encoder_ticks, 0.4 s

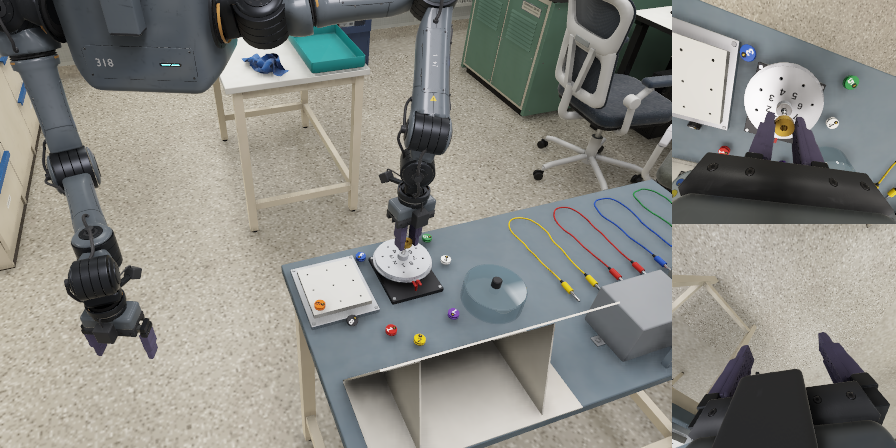R joints 15 -8 -32 79 11 -96 21, 463 -2 857, 0 0 -100, 0 -100 0, 94. L joints 58 107 -104 114 -45 -8 122, 176 565 921, 0 0 -100, -49 87 0, 27. Torso joints 534. Base. Camera 1034 444 1717, -75 -4 -66, -6 100 1
2215,1958,1689,2946,2175,960,2291,94,2711,3269,866,3342,1531,1961,3432,27,534,0,0,2048

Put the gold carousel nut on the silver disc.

2216,1958,1689,2947,2175,959,2290,94,2696,3244,833,3326,1580,1950,3430,0,534,0,0,2048
